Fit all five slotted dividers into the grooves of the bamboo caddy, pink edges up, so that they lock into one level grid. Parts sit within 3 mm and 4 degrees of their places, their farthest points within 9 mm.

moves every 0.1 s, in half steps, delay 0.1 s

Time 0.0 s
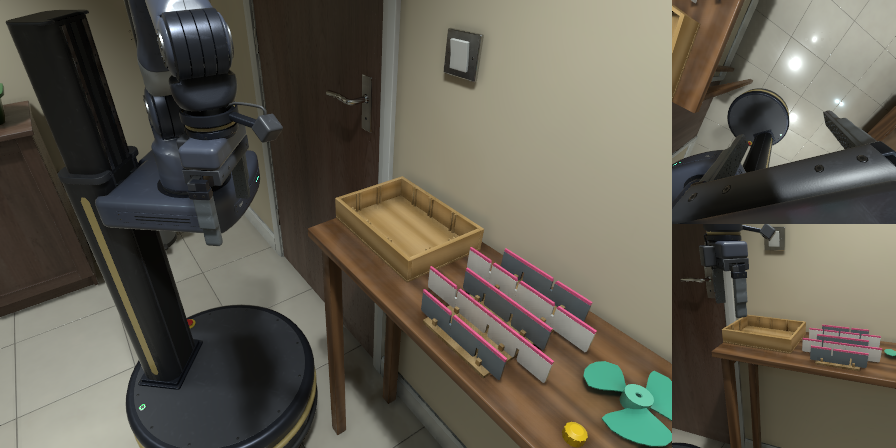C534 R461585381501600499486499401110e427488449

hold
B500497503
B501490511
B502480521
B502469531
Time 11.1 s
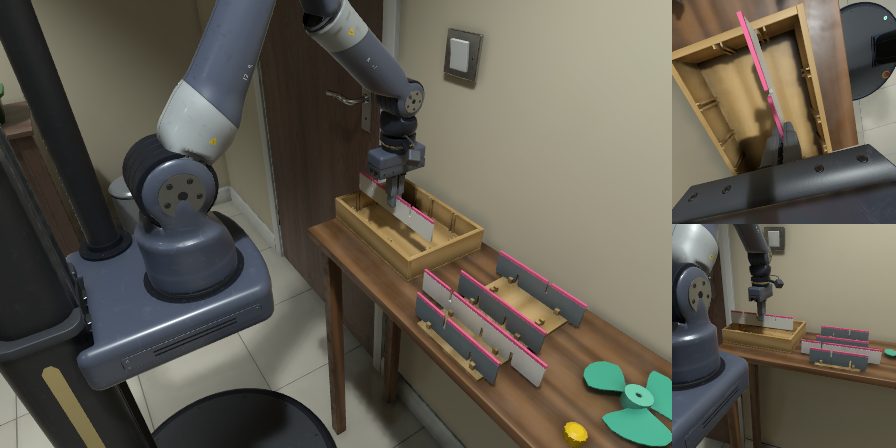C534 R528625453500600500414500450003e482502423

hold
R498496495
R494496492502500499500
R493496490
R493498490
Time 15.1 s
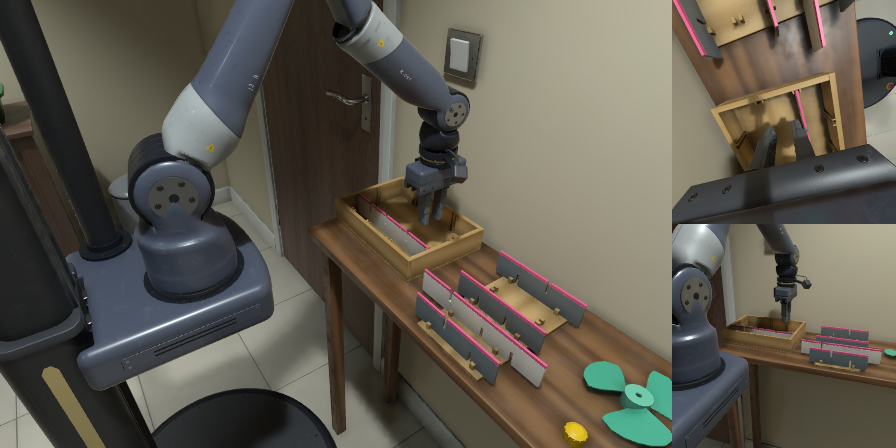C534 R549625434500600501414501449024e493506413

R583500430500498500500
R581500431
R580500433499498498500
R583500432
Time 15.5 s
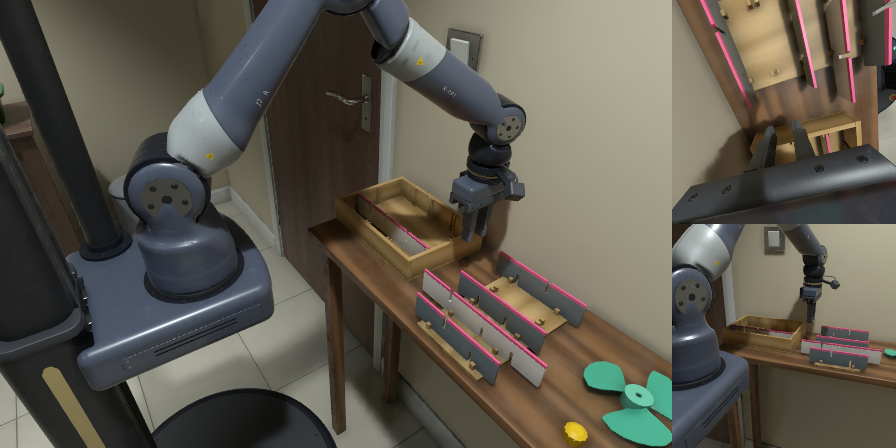C534 R567625419500600501415501448024e502513405

R582500433
R573500439
R567502444500498500500
R547502459499498498500
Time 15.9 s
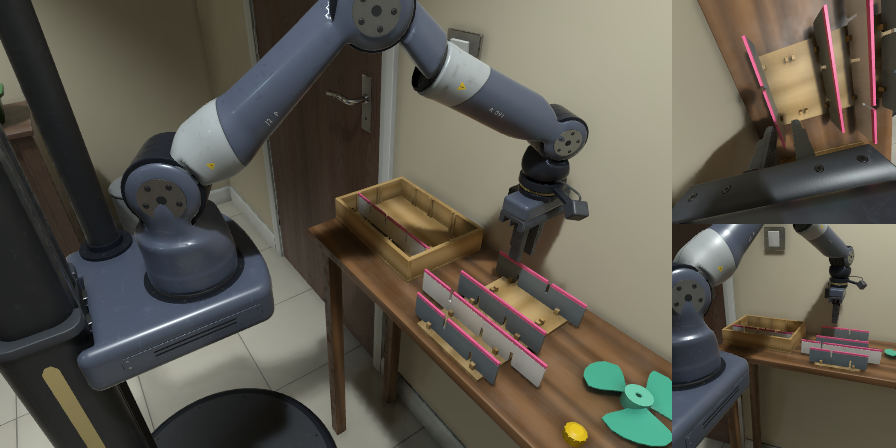C534 R584625405500600501415500447024e512523398

R529500476
R511498491
hold
hold
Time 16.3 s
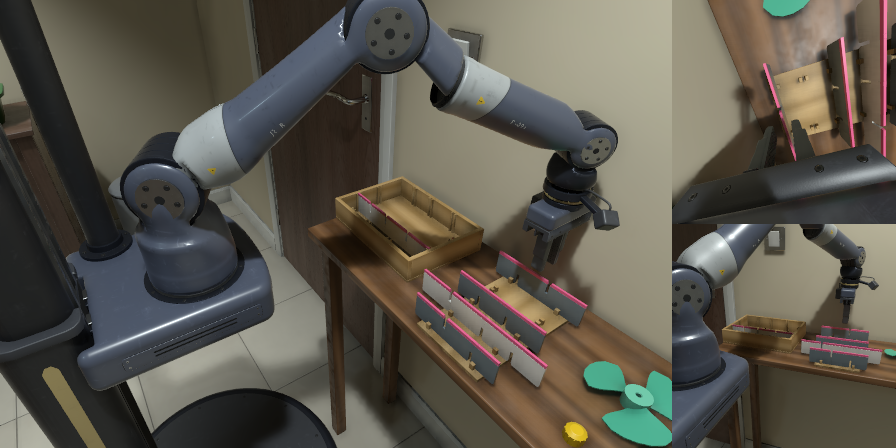C534 R588625401501600501415501447024e514526397

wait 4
R498498501
hold
hold
hold
R498516501
R499534503
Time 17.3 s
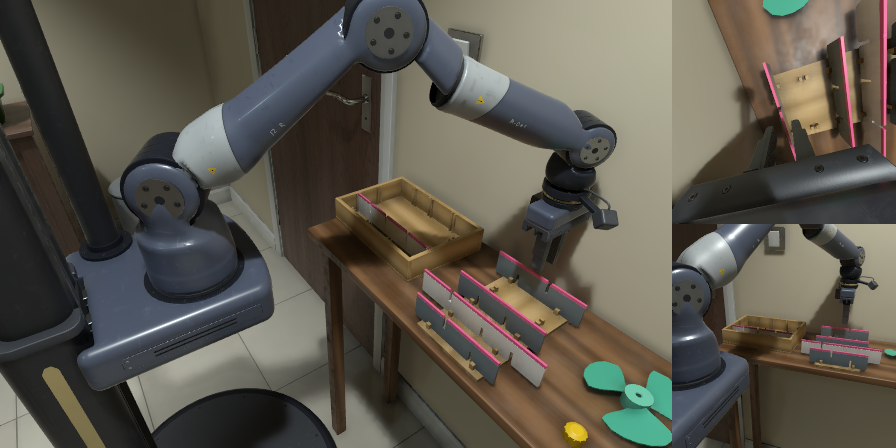C534 R588626402501600501415501447024e514527397

R499546503
R498548501
R498538501
R498526501
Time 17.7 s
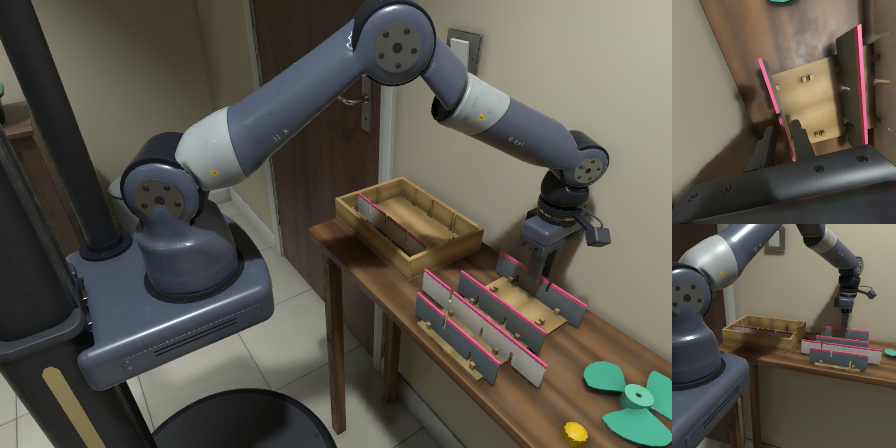C534 R588636402500600501415501447024e517532397

hold
R497502499
hold
hold
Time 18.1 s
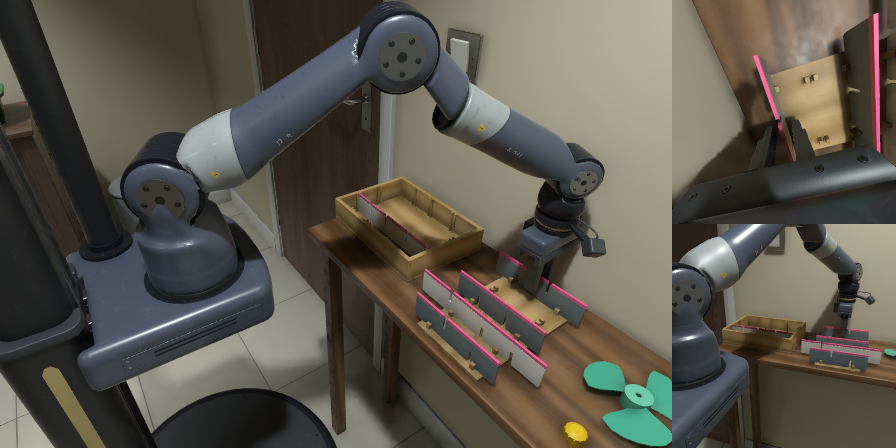C534 R588639402501600501415501447024e517533398

R499498498500500500476
hold
hold
R498498501
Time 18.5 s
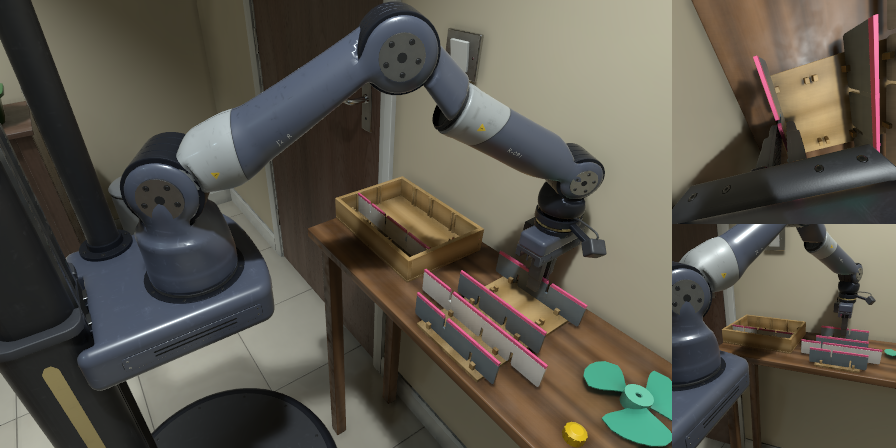C534 R588639402501600501415501447004e518533397

hold
hold
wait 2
R497486499
R497470499
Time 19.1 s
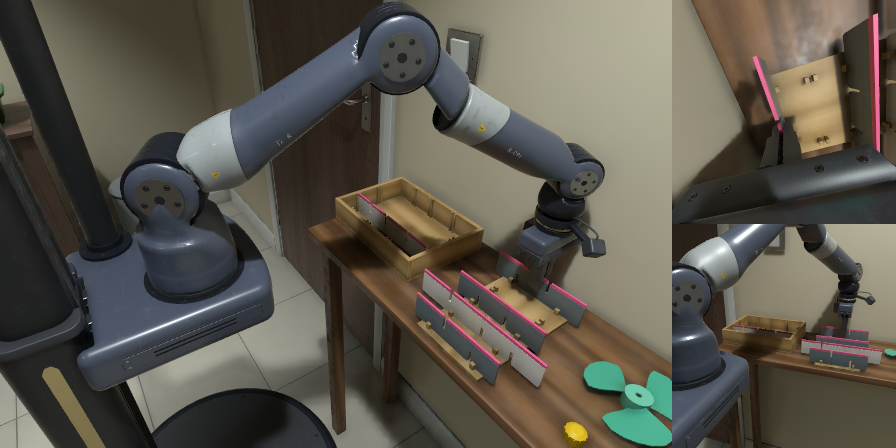C534 R588638402501600501415501447003e517532398

R499448498
R498432501
R489428509500494500500
R477438521500486500500
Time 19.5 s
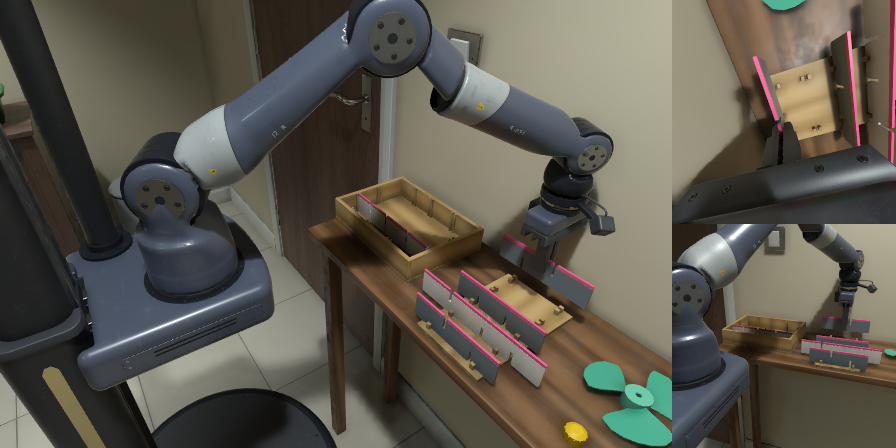C534 R587625403501600501416501445003e513525398

R462458541500474500500
R447480557500464500500
R436492568500458500500
R431496575500454500500
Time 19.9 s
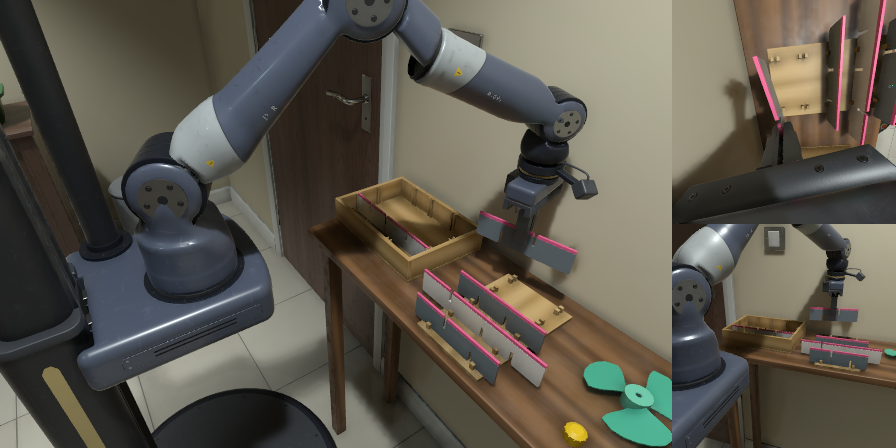C534 R577619415501600501433501426003e505516403

R429498576500452500500
R427498577501450502500
R429498576501452502500
R430498578500452500500
